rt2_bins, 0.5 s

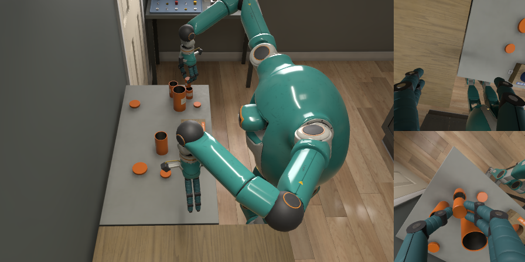R 319 -439 120, -1 0 -100, -53 85 0, 18, tips 0 -20 145, 12 16 146, -12 16 147. L 420 255 228, 0 0 -100, 0 -100 0, 126, tips 0 75 145, 12 -74 147, -12 -74 147. Base. Camera 521 887 1119, -13 -69 -71, -98 17 1

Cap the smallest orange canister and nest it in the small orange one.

0 126 127 124 128 128 128 249 128 128 128 128 128 128 128 128 128 128 128 128 128 128 128 0 128 128 128 128 128 128 128 128 128 128 128 128
